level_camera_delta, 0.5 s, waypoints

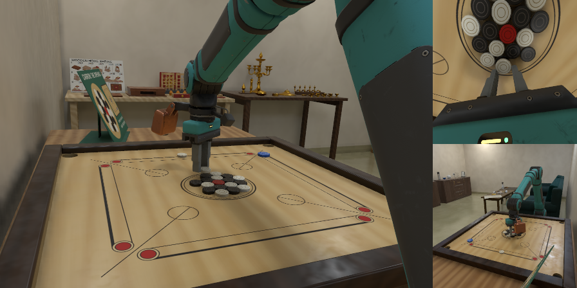R -28 256 821, 1 100 0, -49 1 -87, 30. Base. Camera 289, 1 23 97, 100 -5 0

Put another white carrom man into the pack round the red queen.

R471504481500487501498 B500500500
